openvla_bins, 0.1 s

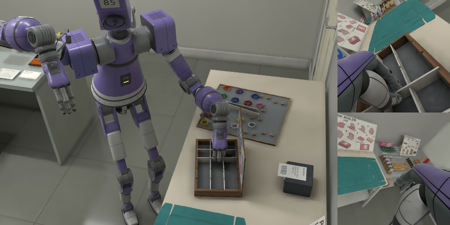R -341 -45 1372, 6 76 64, 43 56 -71, 96, tips 15 -12 123, 21 106 124, 4 106 125, -13 107 122. L 218 205 1844, 5 82 57, 6 -58 82, 0, tips 16 -40 124, 25 -53 125, 7 -53 125, -11 -43 56. Base. Camera 1397, -6 -77 -64

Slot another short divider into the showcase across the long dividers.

128 128 128 128 128 128 255 128 128 128 128 128 128 128 128 128 128 128 128 128 129 128 128 128 128 0 128 128 128 128 128 128 128 128 128 128 128 128 128 128 128
